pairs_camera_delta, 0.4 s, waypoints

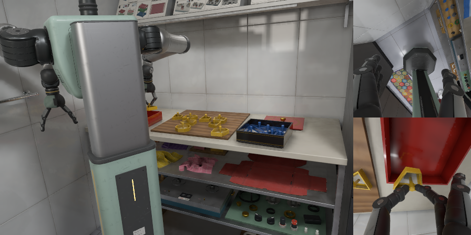R -183 -99 1747, 1 87 49, -97 -12 23, 10, tips 0 -15 145, 23 91 138, 0 13 146, -23 89 139. L -569 31 1257, 7 96 27, 86 -19 46, 126, tips 0 76 145, 23 -74 147, 0 -74 147, -23 -74 147. Base. Camera 495, -7 -96 -27

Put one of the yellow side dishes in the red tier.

R: position x=-44 y=+9 z=+15 rotation rx=-0.4 ry=-5.5 rz=-1.0 grip=-10 thumb thumb_x=+0 thumb_y=+5 thumb_z=-2 index index_x=+0 index_y=+4 index_z=-3 middle middle_x=+0 middle_y=-6 middle_z=-2 ring ring_x=+0 ring_y=+0 ring_z=+0 | L: position x=+0 y=+0 z=+0
